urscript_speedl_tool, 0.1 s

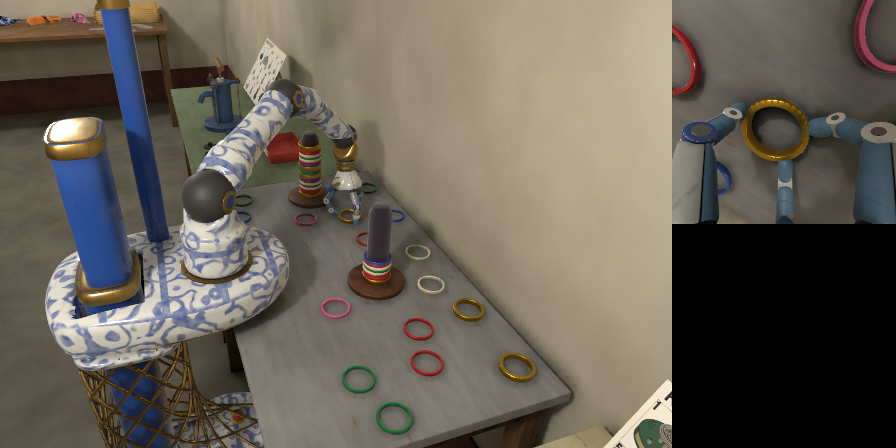R 53 831 1423, 7 98 -16, -40 18 90, 66, tips 0 -54 151, 29 19 133, -29 18 133. Base. Camera 837, 1 52 85, 100 -2 0

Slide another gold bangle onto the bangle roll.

speedl(in_tool([0.007, -0.053, -0.093, 0.00, 0.00, 0.00]), a=5)
rq_move(163)
set_thumb([0.000, 0.000, 0.000])
set_index([0.000, 0.000, 0.000])
set_middle([0.000, 0.000, 0.000])
set_base([0.000, 0.000, 0.00])
